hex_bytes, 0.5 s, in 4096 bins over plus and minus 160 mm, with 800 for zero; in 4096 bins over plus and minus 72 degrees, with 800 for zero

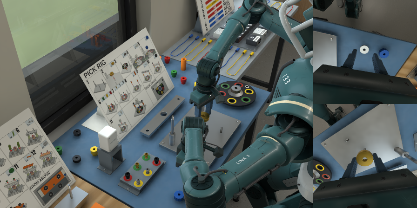R 166 877 1012, 0 100 0, -75 0 -67, 46. L 101 925 772, 0 100 0, -55 0 -83, 47. Base. Camera 1780, -1 63 78, 100 1 0

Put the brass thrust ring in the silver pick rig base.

7EC7FC875800800800B11800800800800800800938800800800
